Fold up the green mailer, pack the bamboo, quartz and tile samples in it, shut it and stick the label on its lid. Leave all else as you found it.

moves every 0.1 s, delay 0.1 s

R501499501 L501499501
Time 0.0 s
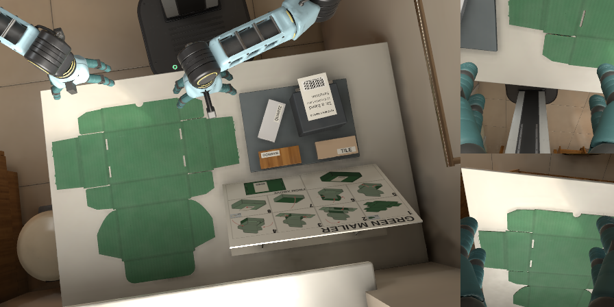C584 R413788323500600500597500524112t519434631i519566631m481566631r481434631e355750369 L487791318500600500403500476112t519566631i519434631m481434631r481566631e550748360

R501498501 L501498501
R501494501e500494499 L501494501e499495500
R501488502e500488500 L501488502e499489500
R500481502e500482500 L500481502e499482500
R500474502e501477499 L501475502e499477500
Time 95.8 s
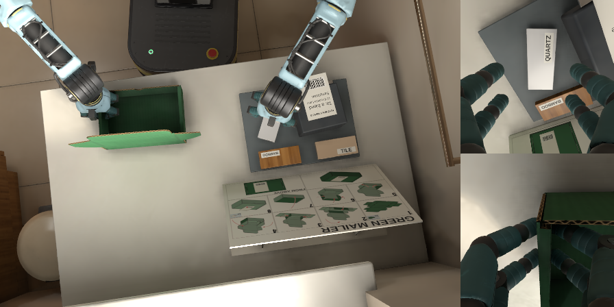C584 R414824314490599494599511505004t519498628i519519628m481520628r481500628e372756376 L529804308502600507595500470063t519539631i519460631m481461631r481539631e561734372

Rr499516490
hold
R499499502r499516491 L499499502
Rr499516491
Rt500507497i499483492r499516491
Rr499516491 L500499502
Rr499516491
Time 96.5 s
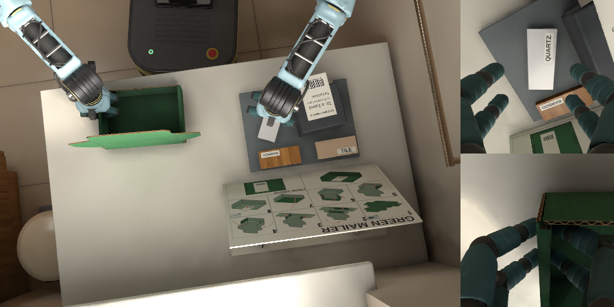C584 R414824314490599494599511505004t518498628i519519628m481520628r481499629e372756376 L529804308502600507595500470063t519539631i519460631m481461631r481539631e561734372

Rr499516491
Rr499515491 L499499501
Rt500504498i500491496m500490496r500508496
Rt500500499i500501500m500501500r500501500
Rt500498500i500502500m500502500r500498500
Rt500496500i500503500m500503500r500496500
Rt500484502i500509501m500509501r500484501
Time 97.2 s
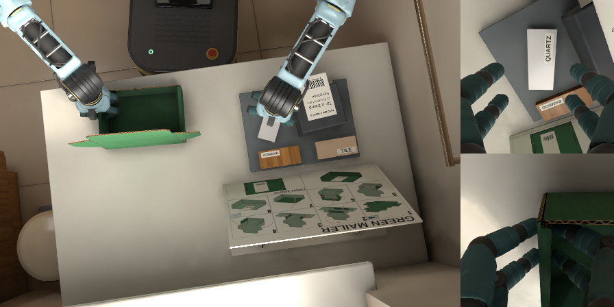C584 R414824314490599494599511505010t518496628i519522628m481523629r481497629e372756376 L529804308502600507595500470063t519539631i519460631m481461631r481539631e561734372

Rt500483502i500511502m500511502r500480501
Rt500487502i500507502m500507502r500484501
Rt500494501i500500502m500500501
Ri500495501m500495501r500497501
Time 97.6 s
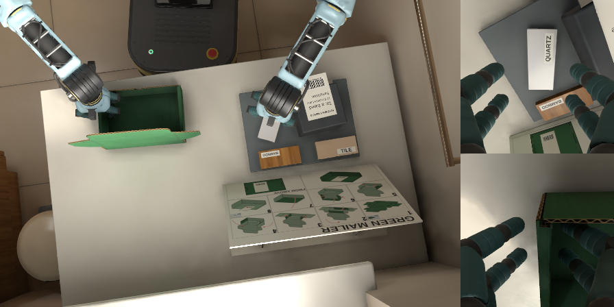C584 R414824314490599494599511505035t518479631i519530630m481531631r481479630e372756376 L529804308502600507595500470063t519539631i519460631m481461631r481539631e561734372

Ri500492501m500492501
R499494502i500494500m500493500
R499485502t500499500
R499478502498500500500m500498500
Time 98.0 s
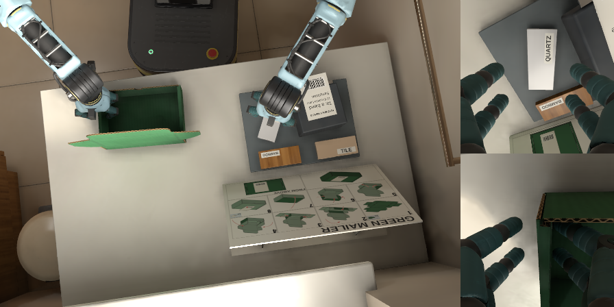C584 R414823314490599494599511505029t518478631i519523631m481523631r481478631e371756376 L529804308502600507595500470063t519539631i519460631m481461631r481539631e561734372

R500474503495500500500
R499474504490500499500
R498476506484500499500
R495479506481502500500
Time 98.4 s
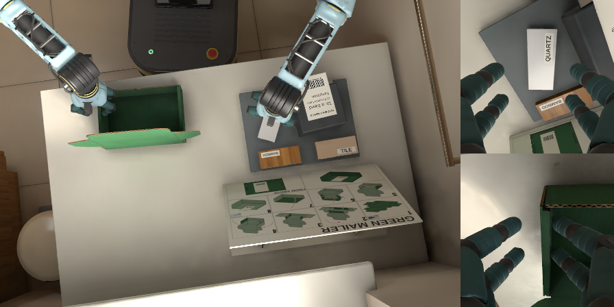C584 R414814315490598484599510504029t518477631i519523631m481523631r481478631e366754379 L529804308502600507595500470063t519539631i519460631m481461631r481539631e561734372

R490483505482506503500
R486487502484511505500
R481492499486514507500
R477495497488517508500
